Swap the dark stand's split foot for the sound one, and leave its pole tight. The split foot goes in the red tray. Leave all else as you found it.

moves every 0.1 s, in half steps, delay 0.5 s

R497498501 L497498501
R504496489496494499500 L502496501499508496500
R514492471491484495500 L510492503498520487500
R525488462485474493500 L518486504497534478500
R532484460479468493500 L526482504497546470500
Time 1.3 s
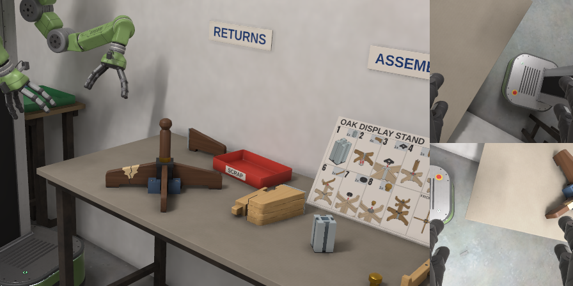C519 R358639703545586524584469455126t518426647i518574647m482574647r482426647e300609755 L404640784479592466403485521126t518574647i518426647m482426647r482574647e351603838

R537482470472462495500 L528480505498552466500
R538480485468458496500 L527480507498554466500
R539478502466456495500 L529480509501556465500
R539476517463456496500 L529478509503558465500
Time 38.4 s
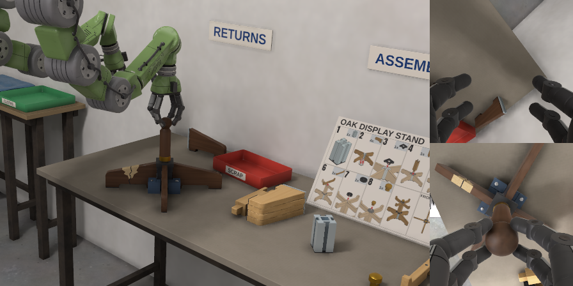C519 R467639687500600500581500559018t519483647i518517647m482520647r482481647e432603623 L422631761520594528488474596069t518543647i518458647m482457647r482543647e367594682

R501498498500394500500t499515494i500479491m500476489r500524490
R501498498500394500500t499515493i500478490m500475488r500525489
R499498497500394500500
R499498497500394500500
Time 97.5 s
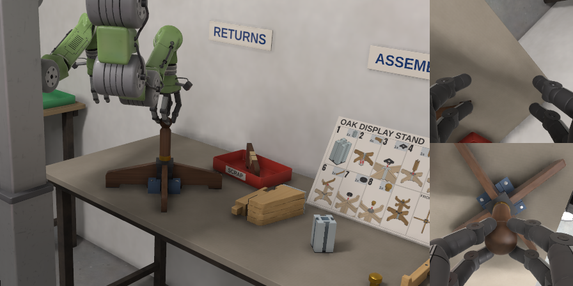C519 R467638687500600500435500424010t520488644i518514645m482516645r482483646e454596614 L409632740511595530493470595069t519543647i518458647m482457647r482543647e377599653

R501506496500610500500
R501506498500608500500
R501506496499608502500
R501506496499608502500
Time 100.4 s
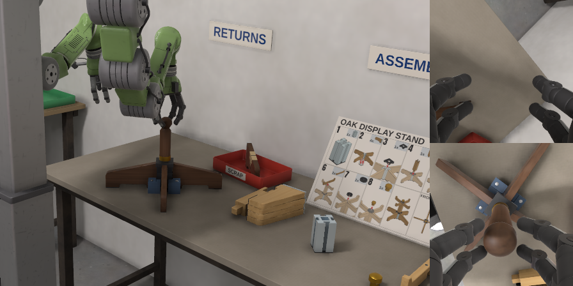C519 R467639687500600500562500578035t519474647i518526647m482526647r482474647e454604616 L409632740511595530493470595069t519543647i518458647m482457647r482543647e377597652

R499498496500390500500
R499498496500390500500
R499500497500390500500
R501498498500390500500
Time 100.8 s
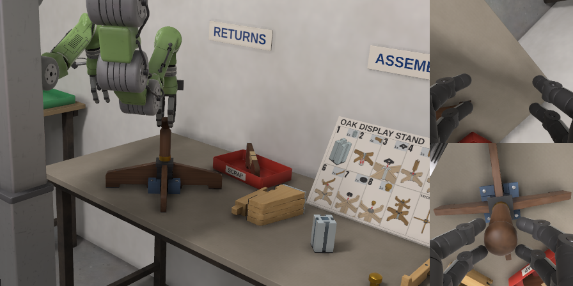C519 R467639687500600500493500600033t519475646i518525647m482524647r482475647e454602615 L408632740511595530493470595069t519543647i518458647m482457647r482543647e377597652

R501498496500390500500
R501498496500390500500
R501500498500390500500
R499498497502390501500
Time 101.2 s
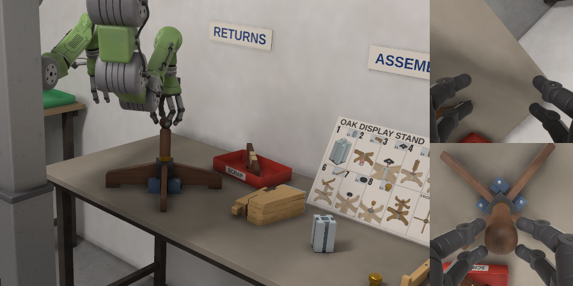C519 R467639687500600500422500562033t519475646i518525647m482524647r482475647e454599614 L409632740511595530493470595069t519543647i518458647m482457647r482543647e377597652

R499500496502390501500
R501498496501388498500
R501498498501388498500
R499498497500390500500
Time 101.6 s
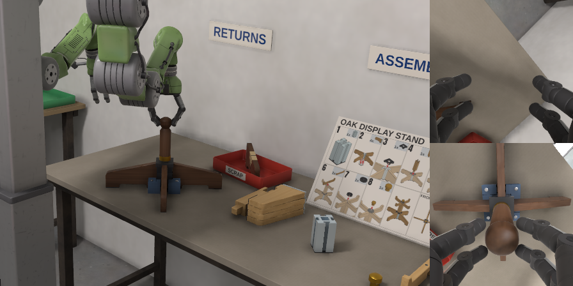C519 R467639687500600500404500474033t519475646i518525647m482524647r482475647e454595614 L409632740511595530493470595069t519543647i518458647m482457647r482543647e377597652

R499500497500390500500
R501500496500390500500
R501498496500390500500
R501498498500390500500
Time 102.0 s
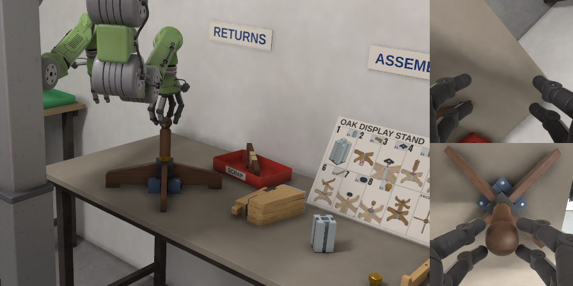C519 R467639687500600500446500416033t519475646i518525647m482524647r482475647e454593613 L409632740511595530493470595069t519543647i518458647m482457647r482543647e377597652

R499498497500390500500
R499498496502388501500
R501498496502396501500
R501498498500436500500
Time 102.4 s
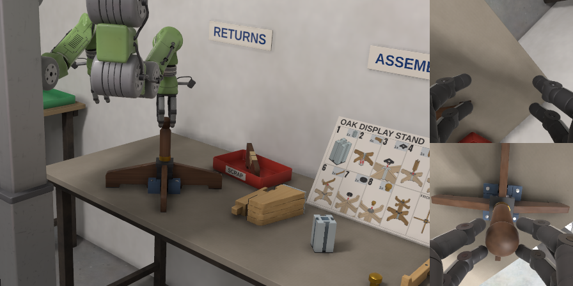C519 R467639687500600500526500403033t519475646i518525647m482524647r482475647e454590612 L409632740511595530493470595069t519543647i518458647m482457647r482543647e377597652

R501500498500478500500
hold
hold
R499498496500502500500t500502500i500497500m500496500r500503500
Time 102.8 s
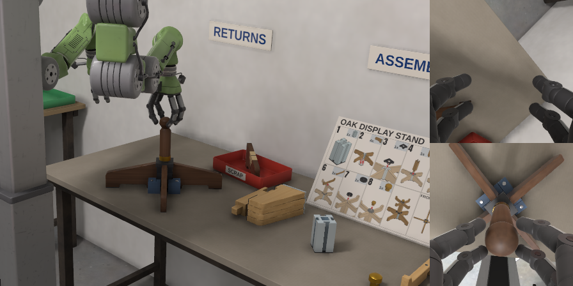C519 R467639687500600500589500454033t519475646i518525647m482524647r482475647e453586611 L409632740511595530493470595069t519543647i518458647m482457647r482543647e377597652

R499498496500504500500t500504500i500494500m500494500r500505500
R499498497500506500500t500504500r500505500
R501498498500506500500t500504500i500494500m500494500r500505500
R501500498500506500500t500504500i500494499m500499499r500505500
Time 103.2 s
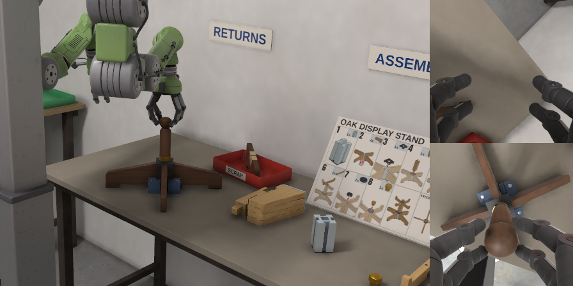C519 R467639687500600500596500472033t519475646i518525647m482524647r482475647e454585611 L409632740511595530493470595069t519543647i518458647m482457647r482543647e377597652

R501500498500506500500t500504500i500494500r500501500
R499500497500506500500t500499500i500499499m500497499r500502499
R499500497500512500500t500505498i500490496m500487496r500511496
R501500498500548500500t500511496i500482493m500480493r500518493
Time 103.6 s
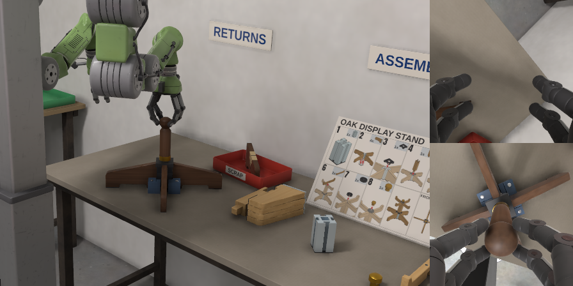C519 R467639687500600500595500469024t519479646i518520647m482520647r482479647e454585611 L409632740511595530493470595069t519543647i518458647m482457647r482543647e377597652

R501498498502588501500t500513495i500481492m500479492r500520492
R499498497502608501500t500513495i500480491m500478491r500522491
R499498497500610500500t499514494i500478490m500477490r500524490
R499498497500610500500t499514494i500477489m500475489r500525489
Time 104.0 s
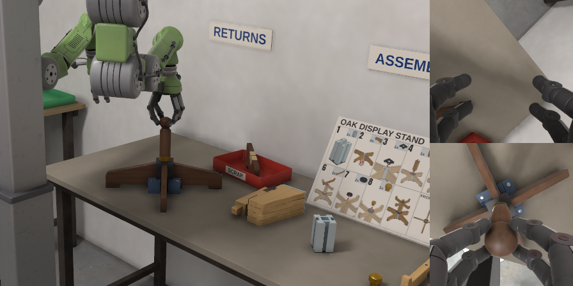C519 R467639687500600500593500464020t519481647i518518647m482520647r482480647e454585612 L409632740511595530493470595069t519543647i518458647m482457647r482543647e377597652

R499498497500610500500r500524489
R501498498500612500500
R500498500500610500500
R500498500500610500500
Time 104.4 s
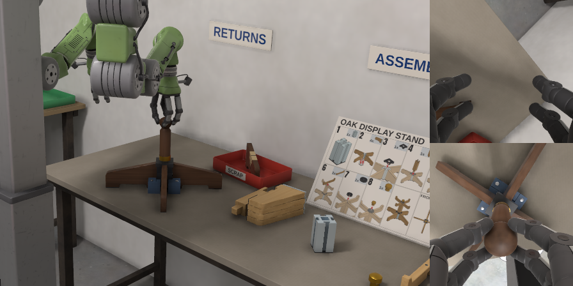C519 R467639687500600500544500410014t519485645i518515646m482517646r482482646e454589612 L409632740511595530493470595069t519543647i518458647m482457647r482543647e377597652

R501500498500612500500
R501500498500610500500
R501498498500610500500
R501498498500610500500
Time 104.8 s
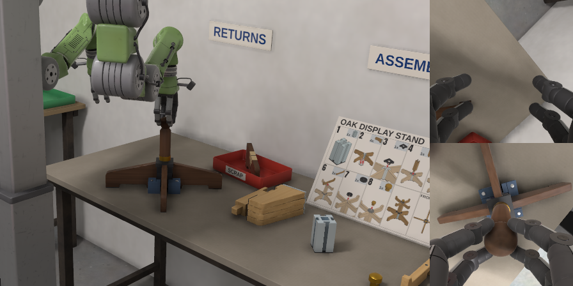C519 R467639687500600500463500407013t519485645i518515646m482517646r482482646e454593613 L409632740511595530493470595069t519543647i518458647m482457647r482543647e377597652

R501500498500612500500
R501500498500612500500
R501500498500610500500
R501498498500610500500
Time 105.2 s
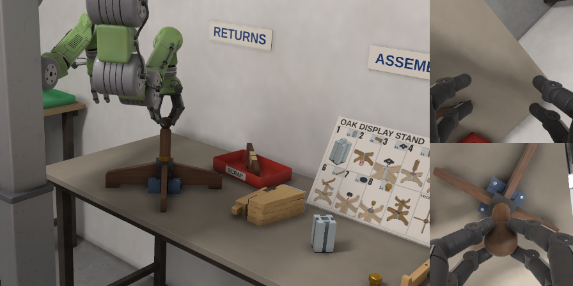C519 R467639687500600500410500455013t519485645i518515646m482517646r482482646e454595613 L408632740511595530493470595069t519543647i518458647m482457647r482543647e377597652

R501500498500610500500
R501500498500610500500e501504504
R501498496500612500500
R501498496502612501500
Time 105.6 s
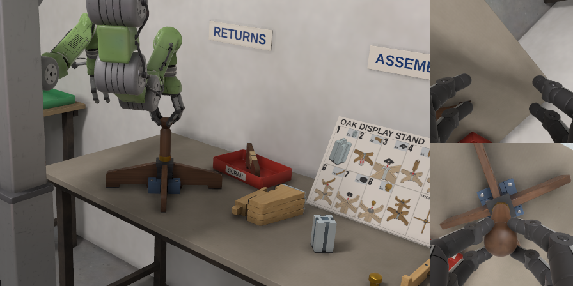C519 R467639687500600500411500546013t519485645i518515646m482517646r482482646e454599614 L408632740511595530493470595069t519543647i518458647m482457647r482543647e377597652

R501498498502610501500
R501498498500610500500
R501498496500610500500
R501500496500610500500
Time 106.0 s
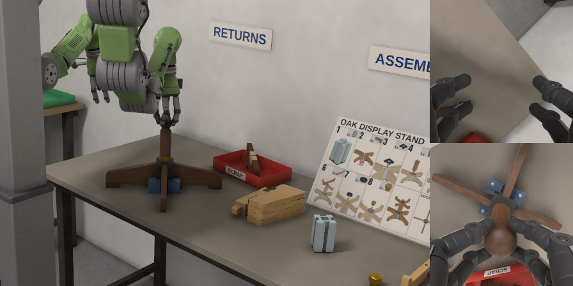C519 R467639687500600500464500593013t519485645i518515646m482516646r482482646e454601615 L408632740511595530493470595069t519543647i518458647m482457647r482543647e377597652

R501498496500602500500
R499498496500564500500
R501498498502524501500
Rt499510496i500481492m500479491r500521492
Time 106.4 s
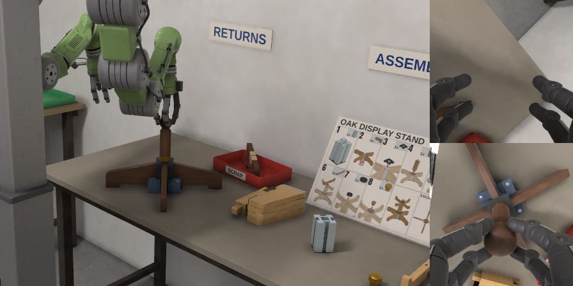C519 R467639687500600500554500584013t519485645i518515646m482516646r482482646e454604616 L409632740511595530493470595069t519543647i518458647m482457647r482543647e377597652

R499498496t499508497i500485494m500483493r500517494
hold
Rt499508497
R501500498500498500500t499504498i500490496m500489496r500512496
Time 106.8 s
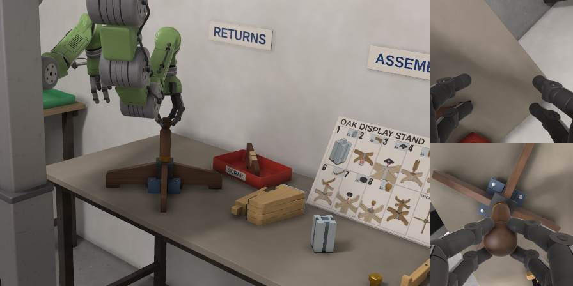C519 R467639687500600500588500548013t519485645i518514646m482516646r482482646e454604616 L409632740511595530493470595069t519543647i518458647m482457647r482543647e377597652

R499500496500496500500t499497500i500501499m500499499r500502499
R499500496500494500500t499492501i500509500m500507500r500495500
R499500497500494500500t499491501i500510500m500508500r500494500
R501498498500494500500t499492501i500509501m500508500r500494500
R501498498500488500500t500497501i500504501m500504501
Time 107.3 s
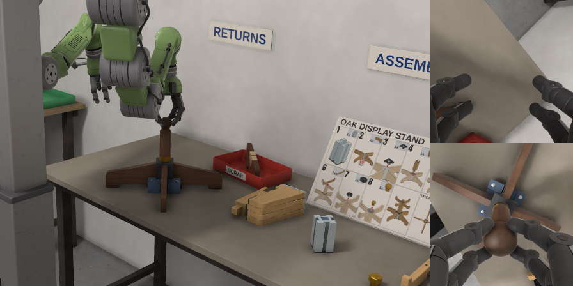C519 R467639687500600500588500548014t519485645i518515646m482517646r482482646e454605616 L409632740511595530493470595069t519543647i518458647m482457647r482543647e377597652

R501498496500450500500m500501500r500499500
R501498496501410498500t500501500i500499500
R499498496502392501500m500499500
R499498496500390500500
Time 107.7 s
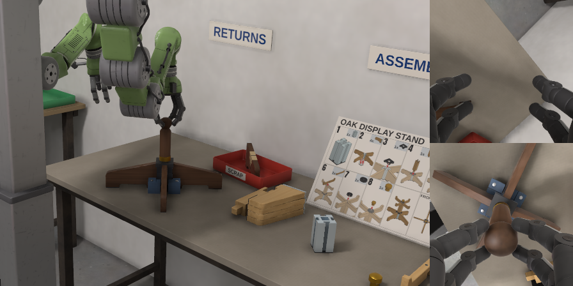C519 R467639687500600500586500551027t518478646i518521646m482522646r482478646e454604616 L409632740511595530493470595069t519543647i518458647m482457647r482543647e377597652

R501498496500390500500
R501498498500390500500
R501498498500390500500
R499498497500388500500
